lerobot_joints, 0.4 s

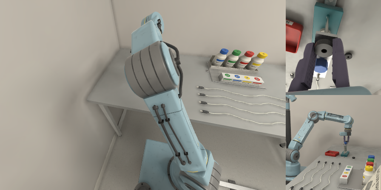R joints -67 35 -61 83 2 96 40, 511 262 126, -1 0 -100, 90 43 -1, 24. Torso joints 370. Camera 13 200 490, 60 12 -79, 20 -98 0
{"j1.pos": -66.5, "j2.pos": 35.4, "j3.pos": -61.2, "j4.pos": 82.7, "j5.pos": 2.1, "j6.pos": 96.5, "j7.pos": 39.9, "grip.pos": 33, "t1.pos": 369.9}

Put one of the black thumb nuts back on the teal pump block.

{"j1.pos": -71.4, "j2.pos": 43.1, "j3.pos": -77.8, "j4.pos": 84.1, "j5.pos": 9.5, "j6.pos": 104.2, "j7.pos": 77.9, "grip.pos": 0, "t1.pos": 369.8}
